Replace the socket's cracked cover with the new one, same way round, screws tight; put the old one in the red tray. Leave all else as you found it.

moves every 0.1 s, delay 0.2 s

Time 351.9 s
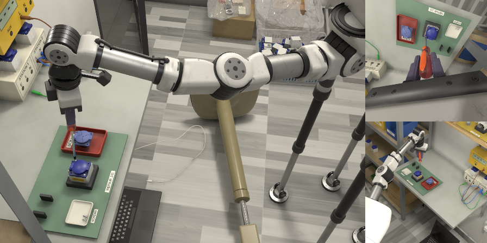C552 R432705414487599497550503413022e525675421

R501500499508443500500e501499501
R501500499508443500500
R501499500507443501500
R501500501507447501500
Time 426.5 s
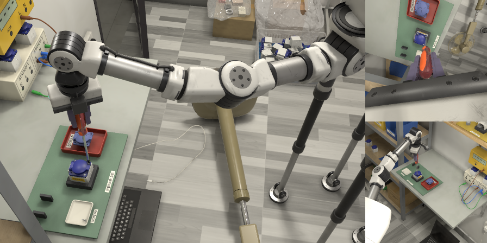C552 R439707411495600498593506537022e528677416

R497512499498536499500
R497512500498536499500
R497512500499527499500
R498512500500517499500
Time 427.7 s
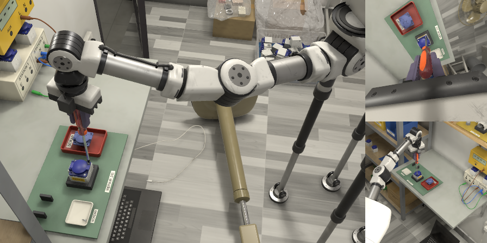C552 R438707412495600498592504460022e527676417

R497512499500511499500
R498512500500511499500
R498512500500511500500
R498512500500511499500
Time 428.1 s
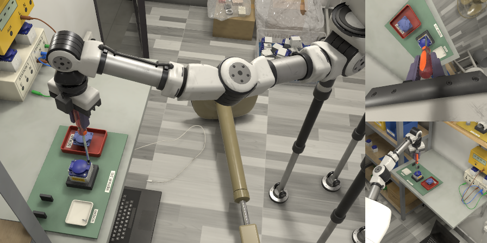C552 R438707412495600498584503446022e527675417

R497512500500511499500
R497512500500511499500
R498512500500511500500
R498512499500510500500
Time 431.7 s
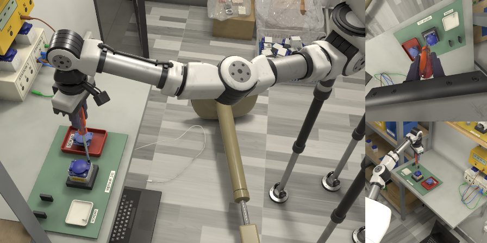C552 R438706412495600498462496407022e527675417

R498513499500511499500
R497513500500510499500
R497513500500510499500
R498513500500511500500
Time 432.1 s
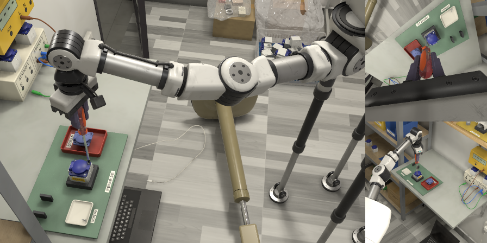C552 R438707412495600498449496414022e527675417

R498513500500511500500
R498513499500511500500
R497513499500511499500
R497513499500511499500
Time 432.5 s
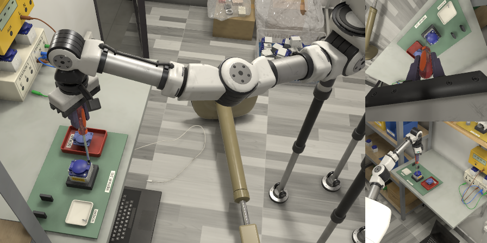C552 R438707412495600498436495423022e527675416

R497513500500511499500e502502498
R498513500500510500500e502503494
R498513499500506500500
hold
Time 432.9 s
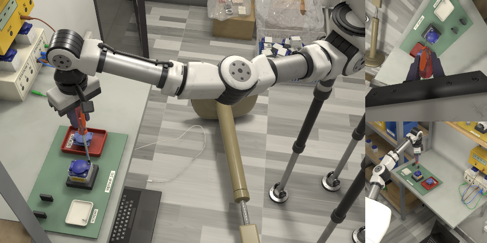C552 R438707412495600498426495433022e528674416

hold
R497508500
R497504500
R498500500
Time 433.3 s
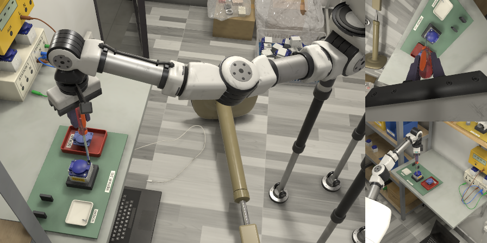C552 R438706412495600498424495435022e528674416

R499498500501497500500
R499498500502478500500
R499498499503457500500
R500499499503446500500
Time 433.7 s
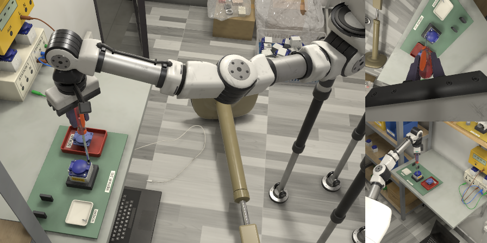C552 R438706412496600499432496426022e527673418

R500500499503444500500
R500500499503444500500e501500499
R500500499503444500500
R500499499503444500500
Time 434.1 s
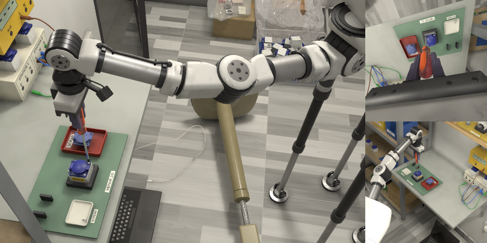C552 R438706412495600499504499400022e527674418

R501500500504443500500
R501500500504443500500
R501500499504444500500e500501498
R501500499503444500500
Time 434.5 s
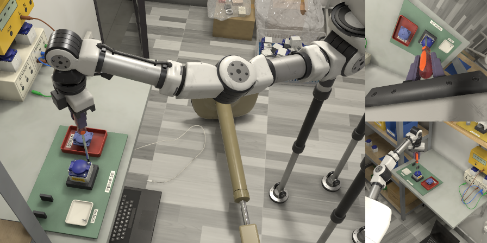C552 R438706412495600499568502427022e527674418

R501500499503443500500
R501501500504443500500e501501497
R501501500504447500500
R501499500502466500500
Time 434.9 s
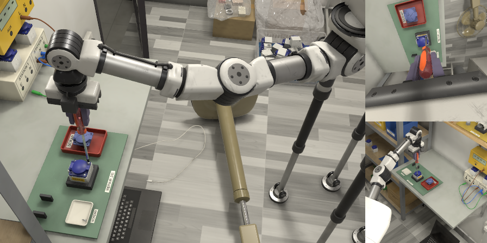C552 R438706411495600499600505498022e527675417

hold
R500500500500498500500
hold
hold
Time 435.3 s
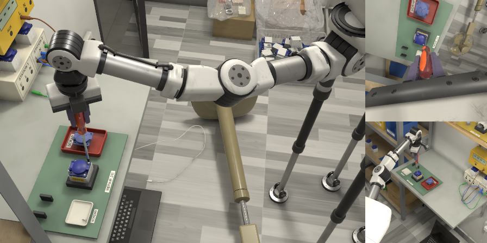C552 R438706411495600499593505538022e527676416

R499500500
R499501500
R499504500
R500507500
R500509500500499500500
R499510500500502500500
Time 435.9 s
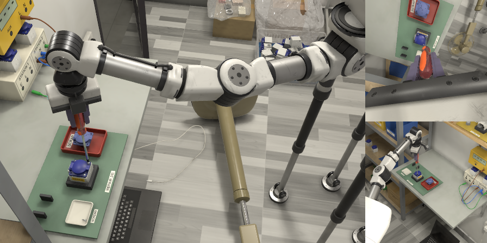C552 R438707411495600499593505537022e527676416

R498511499499514499500
R498511499498528499500
R498511499498536499500
R498511499498536499500
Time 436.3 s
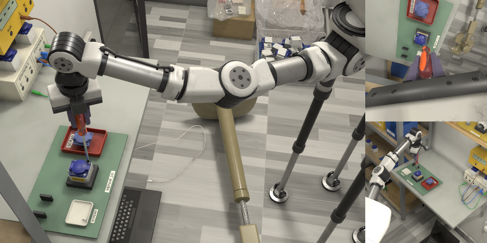C552 R438707411495600499596506526022e527677416

R498511500498525499500
R498511500499513499500
R498511499500506499500
R498511499500504499500
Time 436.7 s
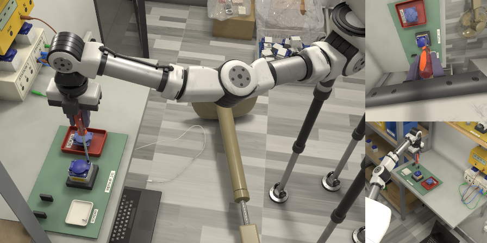C552 R438707412494600498599505487022e527677416

R498511499500504499500
R498511500500505499500
R499511500500505499500
R499511500500504499500
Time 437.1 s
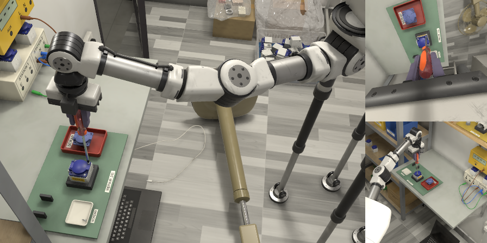C552 R438707411495600499598505480022e527676417

R498511499500504499500
R498511499500504499500
R498511499500504499500
R498511499500505499500
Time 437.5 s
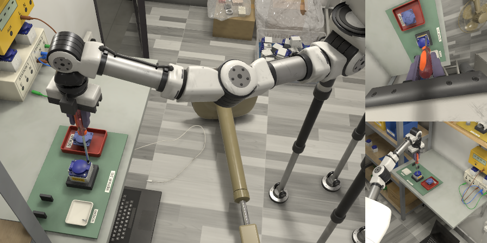C552 R438707411495600498597505475022e527676417

R498511499500507499500e503502497
R498511500499510500500e501502495
R499511500500511500500
R498511500499511499500
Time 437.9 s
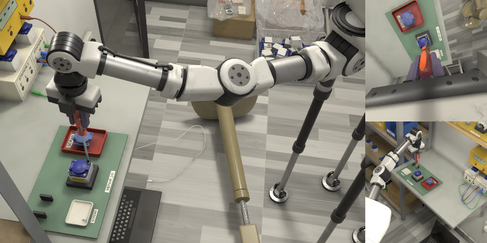C552 R438707411495600499595505469022e527676417

R498511500500512499500
R498511500499512499500
R498511499500511499500
R498511499500511499500
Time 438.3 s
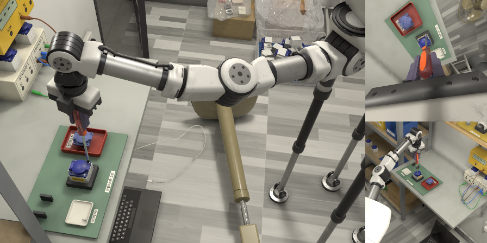C552 R438707412494600498589504454022e527676416

R498511500500512499500
R498511500499512499500
R498511500499511499500
R498511500500511500500
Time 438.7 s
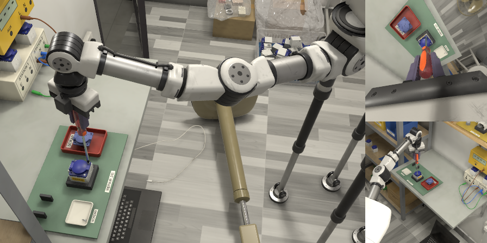C552 R438707411495600499582504442022e527675417

R498511499500512500500
R498511499500512499500
R498511500500512499500
R498511500499511499500
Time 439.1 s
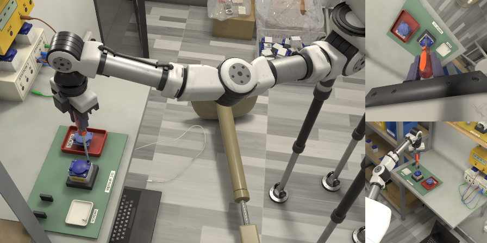C552 R438707411494600499571503429022e527675417

R498511500500511500500
R498511500500511500500
R498511500500512499500
R498511500500512499500
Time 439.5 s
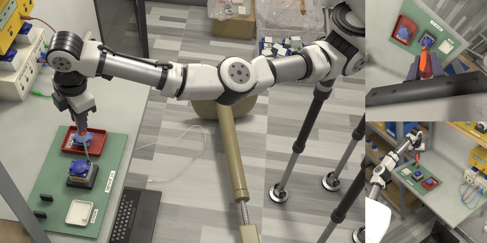C552 R438707412495600498561502421022e527675417

R498511500500512499500
R499511500500512500500
R498511500500511500500
R498511500500511499500
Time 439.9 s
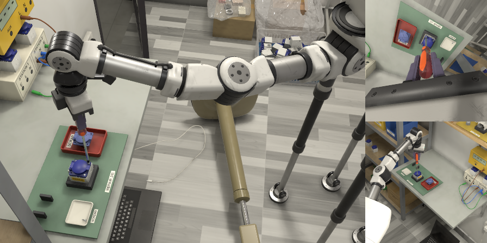C552 R438707412495600498548501412022e527675417

R498511500500511499500
R498511500500512499500
R498511499500512499500
R498511500500512499500
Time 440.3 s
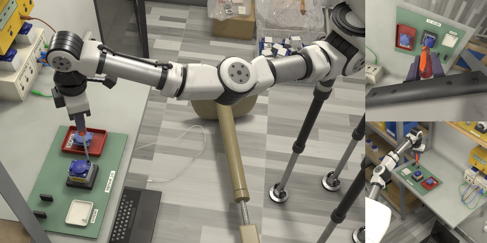C552 R438707412495600498534500406022e527675417

R499511500500511500500
R499511500500511500500e501502494
R498511500500512499500
R498511500500512499500
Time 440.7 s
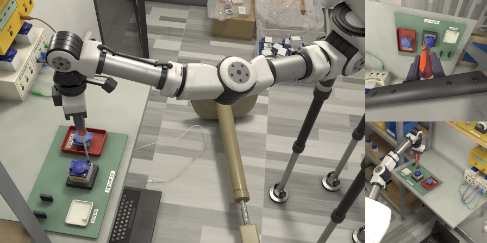C552 R438707412495600498519499402022e527676417

R498511500499512499500
R498511500500511499500
R498511500500511499500
R498511500500511499500
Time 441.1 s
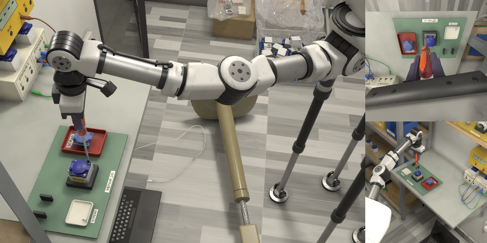C552 R438707412495600498504498400022e527675417

R499511500500512500500
R499511500500512500500
R498511500500512499500
R498502500500500500500
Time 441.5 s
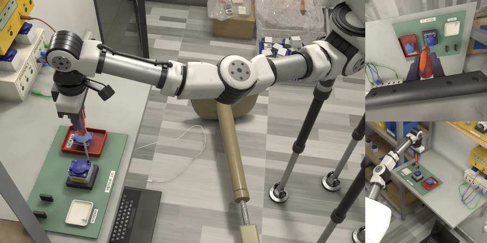C552 R438707412495600498489497401022e527675417

R499502500
hold
hold
R499502500
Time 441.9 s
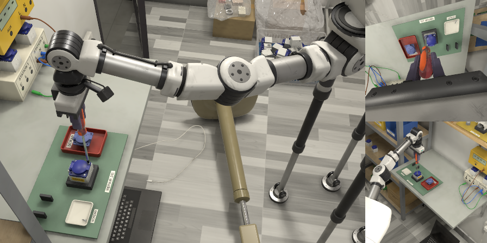C552 R438707412495600498486497401022e528675416

hold
R499499500500498500500
R500495500500495501500
R501490496501485501500
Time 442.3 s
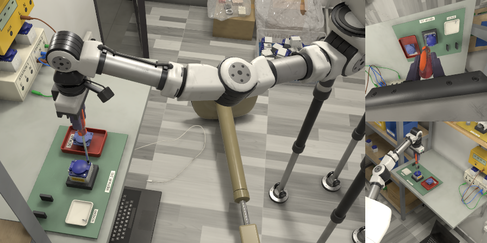C552 R438707412495600498486498401022e527675417

R503486490502472501500
R504489483503461501500
R504495478503455501500
R504501475503452501500
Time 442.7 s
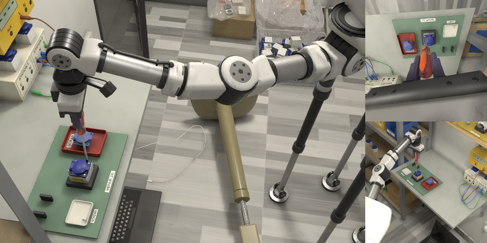C552 R438703409493600498514499401022e528673416

R504503474503451501500
R504505473504451501500e505499493
R504507473504451501500e506500493
R504510473504451501500e505503493
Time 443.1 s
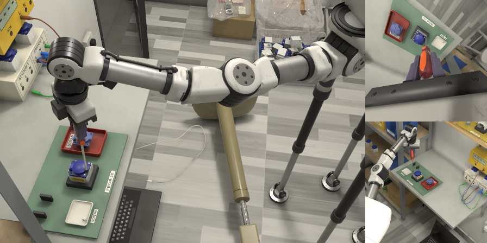C552 R440703400493600497567503426022e529673414

R504512474504451502500e503506491
R504513473504451502500e505506491
R505512474503451502500
R506513475503452502500
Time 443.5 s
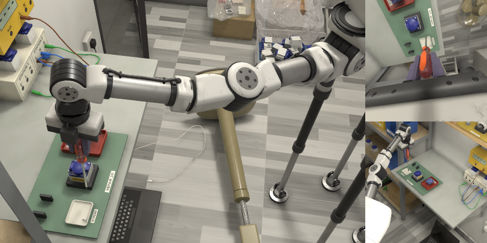C552 R441707389492600497599508487022e531674411

R506513476504454503500
R505512478503462503500
R503509483502473502500
R501506491501485501500
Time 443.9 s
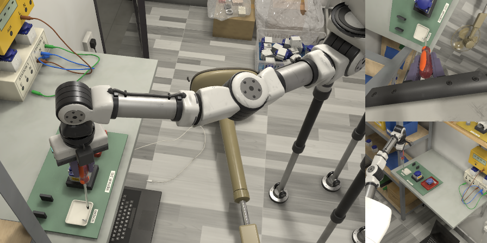C552 R444712379491599495584510553022e533677407

hold
hold
R501500500
R500503501
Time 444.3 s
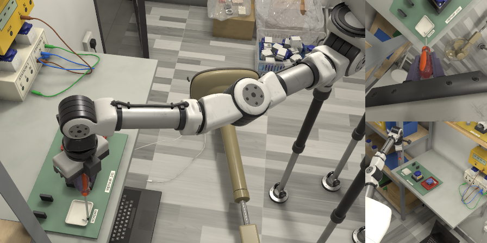C552 R445715374490599494567511573022e534679405

R499506501
R498506502
R497505502500500501500
R496503502
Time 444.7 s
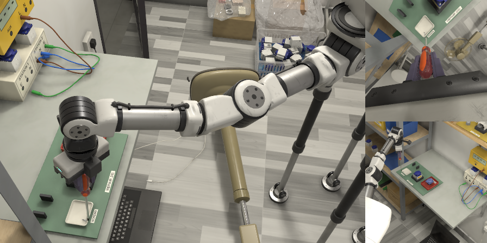C552 R444716375490599494568511573022e534680405

R497501502
R497499502500500501500
R498499502
R499497501
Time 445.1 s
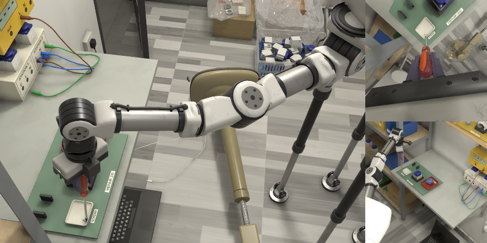C552 R443718375489599494567512573022e534681405

R499495502
R498491504499500501500
R497491507
R493492513500500501500
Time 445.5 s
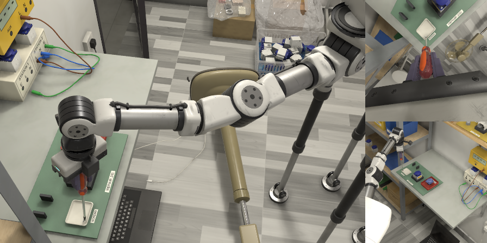C552 R443716376488599495567512573022e533680406

R488494518500500502500
R487496519
R490497515500500502500
R495498509
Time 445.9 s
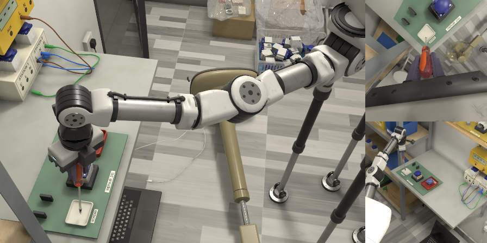C552 R440713381486599494567514573022e532679408

hold
R500500500
hold
hold
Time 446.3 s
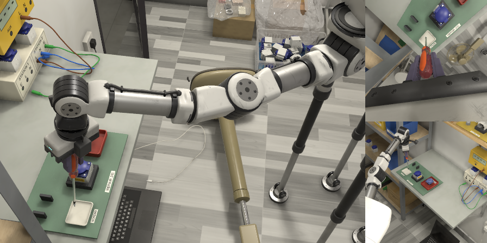C552 R437713385485599494567515573022e531679409

hold
R500493503500498500500
R500485507500495501500
R499474512501492502500
R499469516502489502500e499482506
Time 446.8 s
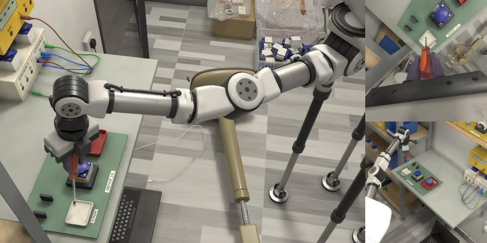C552 R437712385485599494566515574022e531678410

R497472524503485501500
R494480530504482501500
R492493533505481501500
R491502531505482500500
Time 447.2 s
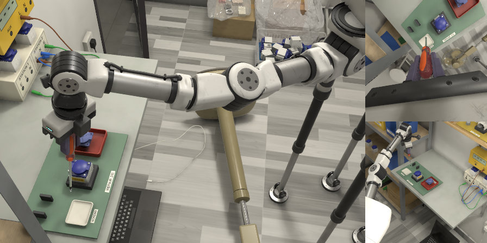C552 R436700394483598493551514585022e530672414

R493507522503487499500
R496506514502492499500
R499504505
hold
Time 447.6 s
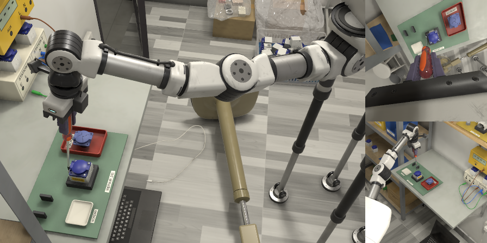C552 R433700404484599495532510594022e527672418

hold
hold
R500500500
R500502500
R500504501
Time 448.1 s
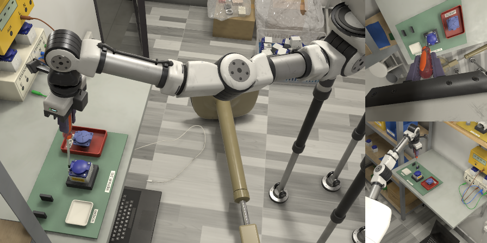C552 R433701405484599495529509595022e527673419

R501506501
R501506501
R501506500
R500505500
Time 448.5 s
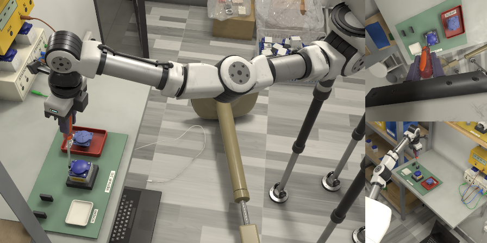C552 R433703406484599495529509595022e527674417

R500505500
R499505500
R499505499
R499504500
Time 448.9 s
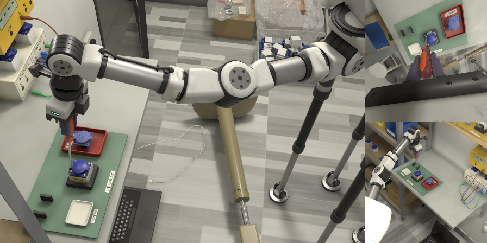C552 R433705406484599495529509595022e527677416

R499504500
R500500500
hold
hold
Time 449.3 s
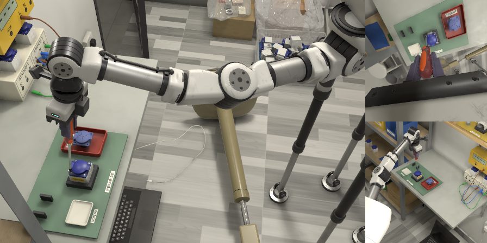C552 R432706406484599495529510595022e527677416

hold
hold
hold
R500501500
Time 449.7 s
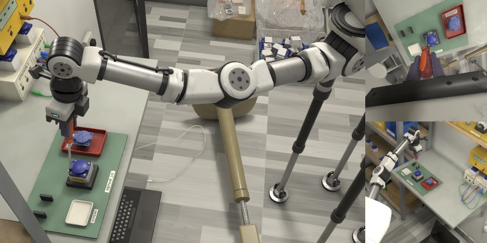C552 R432706406484599495529509595022e527677416

R500502500
R500503500
R500505500
R499507500
R499508500499503499500
R498509500496522499500
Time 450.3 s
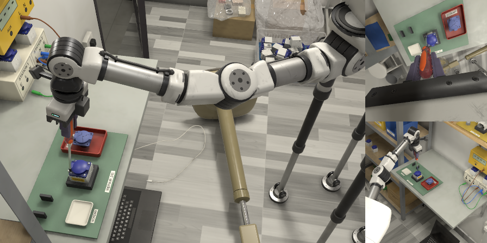C552 R432706406484599495529510595022e527678416

R498509499493543498500
R498508499491555497500
R497508499491557497500
R497508500490557497500e500497501
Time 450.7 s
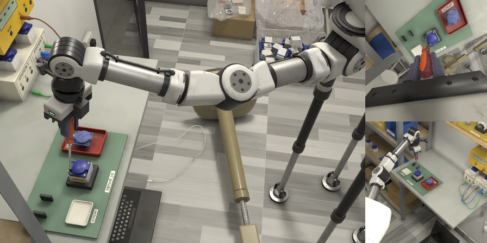C552 R433707405483598495563515576022e528678415

R497508500490558497500
R498508500490558498500
R498508500491558497500
R497508500491558497500
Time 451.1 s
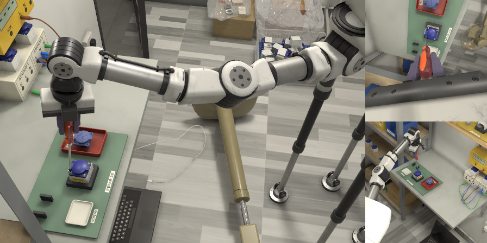C552 R432707405484599495598517506022e528676416

R497508501490559497500
R498508502490559497500
R498508501491558497500e502500499
R499508501491558497500e501499499
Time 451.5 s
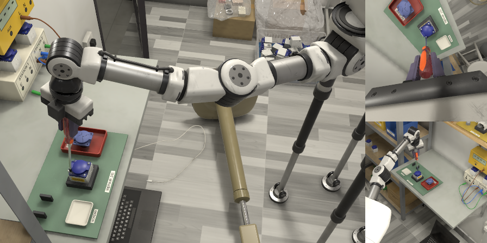C552 R432707405484599495578510439022e527676417

R499509501491558497500e502500499
R499509501490558497500
R499509501490558497500
R499509500490559497500
